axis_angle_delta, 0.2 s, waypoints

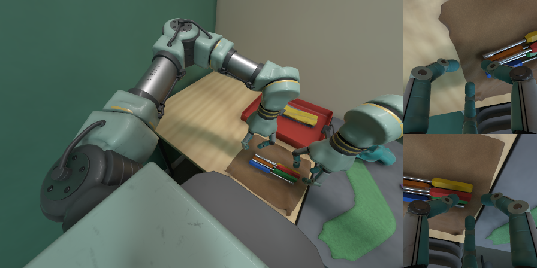R 446 -96 61, 1 0 -100, -22 -98 0, 40, tips 0 -28 147, 24 14 146, -24 14 147. L 442 92 61, 0 0 -100, 21 -98 0, 40, tips 0 28 146, 24 -14 146, -24 -14 146. Base. Camera 85 49 480, 49 41 -77, 64 -77 0

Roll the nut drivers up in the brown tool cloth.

right position: -3.5 -0.2 -0.1; rotation: -0.04 0.05 1.00 9.0; gripper: 4.1; thumb: 0.0 -0.1 0.0; index: 0.1 0.0 0.0; middle: 0.0 0.0 0.0
left position: -3.4 0.6 -0.1; rotation: 0.00 0.01 -1.00 9.0; gripper: 4.0; thumb: 0.0 0.0 -0.1; index: 0.0 0.0 0.0; middle: 0.0 0.0 0.0
base: 0.0 0.0 0.0
